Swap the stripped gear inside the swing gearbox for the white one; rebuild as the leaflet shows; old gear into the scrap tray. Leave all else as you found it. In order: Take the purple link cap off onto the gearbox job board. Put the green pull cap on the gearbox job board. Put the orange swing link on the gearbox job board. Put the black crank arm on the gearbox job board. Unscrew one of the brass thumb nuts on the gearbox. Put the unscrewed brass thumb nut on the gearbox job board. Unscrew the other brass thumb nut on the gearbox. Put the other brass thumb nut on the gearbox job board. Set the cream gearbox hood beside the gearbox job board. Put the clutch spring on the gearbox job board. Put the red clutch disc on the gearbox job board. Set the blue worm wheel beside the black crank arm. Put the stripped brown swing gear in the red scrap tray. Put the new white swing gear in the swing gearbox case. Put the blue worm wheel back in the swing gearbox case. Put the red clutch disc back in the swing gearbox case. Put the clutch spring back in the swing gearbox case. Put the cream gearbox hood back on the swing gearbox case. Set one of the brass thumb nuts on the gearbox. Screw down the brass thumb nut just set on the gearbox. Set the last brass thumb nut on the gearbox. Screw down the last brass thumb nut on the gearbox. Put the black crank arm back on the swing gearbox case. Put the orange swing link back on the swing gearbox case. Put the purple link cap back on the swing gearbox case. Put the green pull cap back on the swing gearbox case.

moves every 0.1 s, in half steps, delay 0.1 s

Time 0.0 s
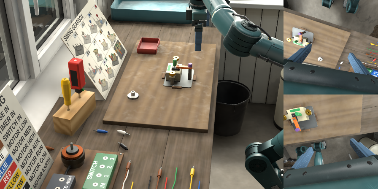C532 R564685694500600500513499599110e634644716 L545668607499600500488500401110e567632538

hold
B501499500
B502495499
B504489498
B506484498
B508479497
B510475496
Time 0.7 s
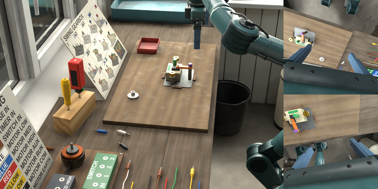C532 R564685698500600501513499599110e634644720 L544668612499600501487500401110e565632542

B511471495
B512468495
B513465495
B514464495
B515463494
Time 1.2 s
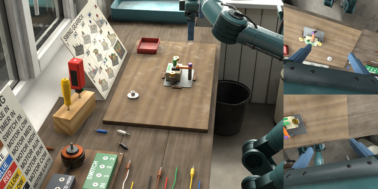C532 R562685714500600501515499599110e632644737 L541668628499600501486500401110e561632560

B515462494
B515462494
B514464495
B513466495
B512469495
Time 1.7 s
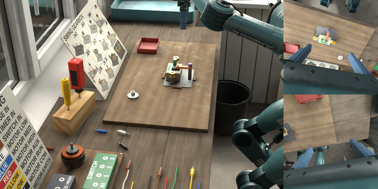C532 R559685739500600500517500599110e630644758 L537668653499600500484500401110e555632583

B511472495
B509476496
B507480497
B506485498
B504490499
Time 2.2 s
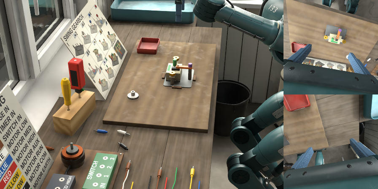C532 R558685755501600500518500598110e629645773 L534668670499600500482500402110e552632599

hold
hold
hold
hold
hold
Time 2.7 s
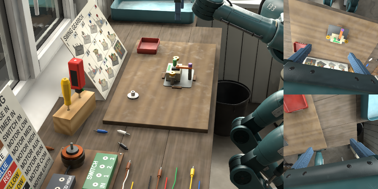C532 R558685758500600500519499598110e629644775 L534668672499600501482500402110e551632602

hold
hold
L500516487499458506460
L500532474499418511460
L499538467497400515460
L501536466494398515460
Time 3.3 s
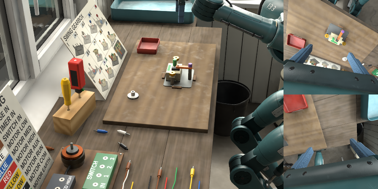C532 R558685758500600500519500598110e629644775 L534671670495600499511500401100e551632598

L501536466491396515460
L502538465489396512460
L504538463488396510460
L506538464485396507460e504496507
L508536465484396505460
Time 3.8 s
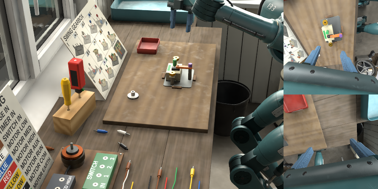C532 R558685758500600500519499598110e629644775 L534681661491598484587500450055e551631596

L508536465484396503460
L511538466484396500463
L512538467483396496500
L513536471484398493500
L513536471485398491500
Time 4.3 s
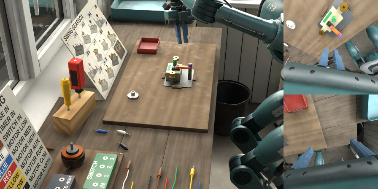C532 R558685758500600500519499598110e629645775 L536691652514595471591500541010e550634596

L513536474490396490500e490518456
L512536477493396488500e493516444
L512536480494398487500
L508538481496398485500
L504536483500398484500
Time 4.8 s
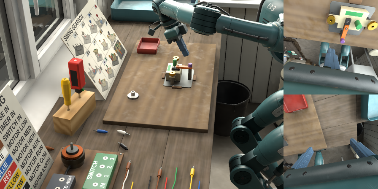C532 R558685758500600500519500598110e629645775 L539700646542590488529500596000e548639584

L504536483503396485500
L502534483504396486500
L497534484507398486500e536512393
L495536484510398490500e546508395
L490534482512398493500e554502402
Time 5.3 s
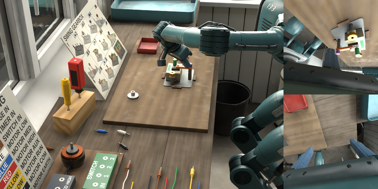C532 R558685758500600500519500598110e629644775 L540711641542582539432500574000e553645557

L489534480513402494500
L488530479513408497500e549500434
L491520486509438498500
hold
hold
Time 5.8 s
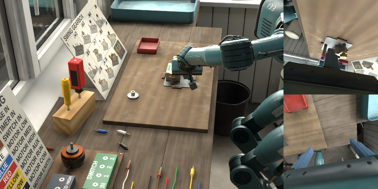C532 R558685758500600500519500598110e629644775 L538719636502575567400500502000e565645538

L498500501500500500500
hold
hold
R499500498
R496500493497502503500
R493500482493504504500
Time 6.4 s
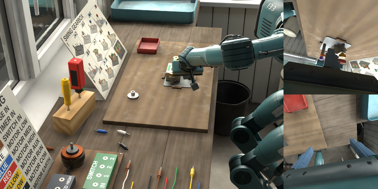C532 R557685757500600500519500598110e629644775 L538719636500574567400500500000e565644538

R489500470490508503500
R483500457485512504500
R481498446481514505500
R478496435475516505500e489492496
R476492424470520504500e488490495
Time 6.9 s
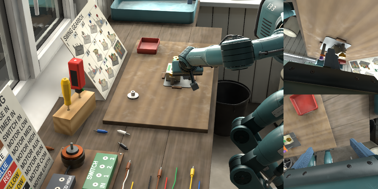C532 R554685747496599488528513595110e627644775 L538719636500574567400500500000e565644538

R476486414466526502500e485492494
R478482404460530499500e482494494
R478474394455532496500e482494494
R478468388450536489500e479496494
R479460383446538482500e475496492
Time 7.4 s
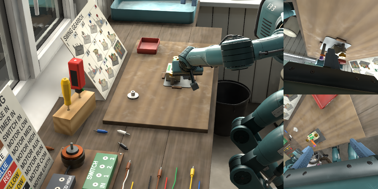C532 R547680722489589457551543575110e623642773 L538719636500574567400500500000e565644538

R481450379443542474500e474494490
R482442377438546465500e476492489
R482432380436548457500e476494489
R482426386433548446500e473496489
R478422394431548438500e471496487
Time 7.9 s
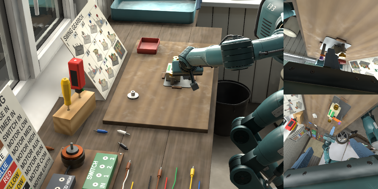C532 R542667694486563424582550526110e616640771 L538719636500574567400500500000e565644538

R474418405430548428500e470498486
R470420416430546418500e470500486
R463426427430544408500e469498484
R455436439429542401500e468498483
R449452451431540394500
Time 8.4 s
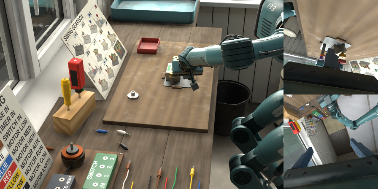C532 R534645668474517405591473470110e608639767 L538719636500574567400500500000e565644538

R446470459432538385500
R444490466432538382500
R442510473435538380500
R442532480438540380500
R443550484442544379500
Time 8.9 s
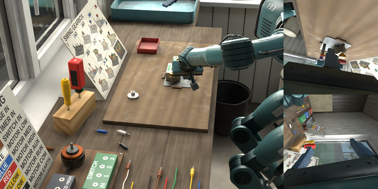C532 R519642658447502415506400494110e599639761 L538719636500574567400500500000e565644538

R446566490446548384500
R452574498453552392500e463508471
R461580503460556401500e463506468
R477580506468556410500e465500464
R492582506474556415500e467500463
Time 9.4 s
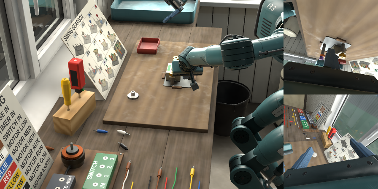C532 R507660657427532439433446551110e590640753 L537719636500574567400500500000e565644538

R508580506478556420500e468504464
R522578505482554424500e469508466
R538574505489552429500e472508466
R549568503494550433500e475506466
R557558503498548437500e476508468
